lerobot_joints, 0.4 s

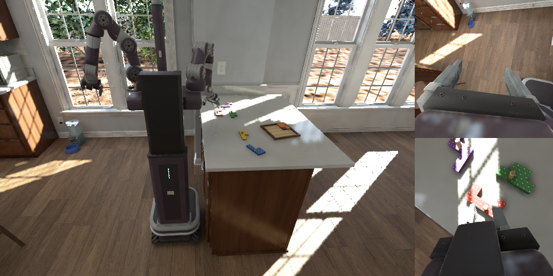R joints 21 40 45 106 21 -46 7, 377 -368 77, 40 -42 -81, -73 -68 0, 36. L joints 112 4 23 135 82 43 -10, 103 485 307, 57 37 -73, 8 -91 -40, 94. Torso joints 925. Base. Camera -1306 -164 769, 86 -6 -51, -7 -100 1
{"right_j1.pos": 20.5, "right_j2.pos": 40.4, "right_j3.pos": 45.5, "right_j4.pos": 105.6, "right_j5.pos": 20.9, "right_j6.pos": -46.0, "right_j7.pos": 7.3, "right_grip.pos": 39, "left_j1.pos": 111.7, "left_j2.pos": 4.1, "left_j3.pos": 23.0, "left_j4.pos": 135.1, "left_j5.pos": 81.5, "left_j6.pos": 42.6, "left_j7.pos": -9.6, "left_grip.pos": 100, "t1.pos": 924.7, "forward.pos": 0.0, "left.pos": 0.0, "turn_left.pos": 0.0}

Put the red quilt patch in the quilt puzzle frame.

{"right_j1.pos": 21.8, "right_j2.pos": 45.0, "right_j3.pos": 45.1, "right_j4.pos": 101.1, "right_j5.pos": 19.9, "right_j6.pos": -45.1, "right_j7.pos": 6.9, "right_grip.pos": 39, "left_j1.pos": 111.6, "left_j2.pos": 4.0, "left_j3.pos": 23.0, "left_j4.pos": 135.1, "left_j5.pos": 81.5, "left_j6.pos": 42.6, "left_j7.pos": -9.6, "left_grip.pos": 100, "t1.pos": 924.7, "forward.pos": 0.0, "left.pos": 0.0, "turn_left.pos": 0.0}
